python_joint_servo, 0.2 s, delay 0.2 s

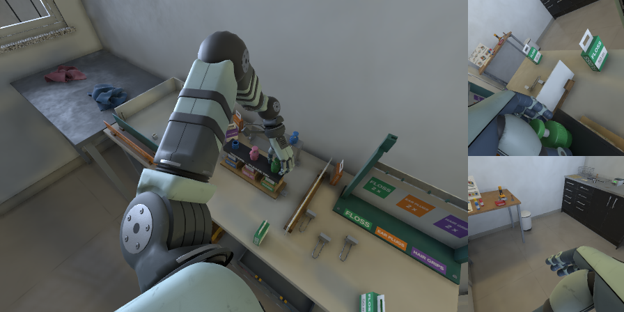R joints 168 7 18 92 84 -34 83, 468 -372 1325, 64 -26 -73, -57 -79 -21, 81, tips 13 -10 103, 18 89 104, 3 90 105, -11 90 102. L joints 128 36 -16 87 -35 -50 -98, 442 353 948, -5 1 -100, -7 100 1, 43, tips 13 -11 104, 18 -66 105, 3 -67 106, -10 -64 102. Torso joints 786. Base. Head 58 50. Camera 95 67 1515, 34 54 -77, 85 -53 0
right.servo_j([2.924, 0.130, 0.307, 1.611, 1.458, -0.594, 1.450])
right.gripper.move(0.081)
right.move_thumb(0.013, -0.010, 0.103)
right.move_index(0.018, 0.089, 0.104)
right.move_middle(0.003, 0.090, 0.105)
right.move_ring(-0.011, 0.090, 0.102)
left.servo_j([2.227, 0.627, -0.284, 1.520, -0.615, -0.879, -1.718])
left.gripper.move(0.043)
left.move_thumb(0.013, -0.011, 0.104)
left.move_index(0.018, -0.066, 0.105)
left.move_middle(0.003, -0.067, 0.106)
left.move_ring(-0.010, -0.064, 0.102)
torso.move(0.786)
base.move(0.000, 0.000, 0.000)
head.move(1.013, 0.873)

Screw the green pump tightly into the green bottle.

right.servo_j([2.921, 0.131, 0.306, 1.608, 1.456, -0.593, 1.450])
left.servo_j([2.493, 0.705, -0.358, 1.944, -0.350, -0.168, -1.250])
left.gripper.move(0.056)
left.move_thumb(0.013, -0.004, 0.104)
left.move_index(0.018, -0.073, 0.105)
left.move_middle(0.003, -0.073, 0.106)
left.move_ring(-0.010, -0.073, 0.102)
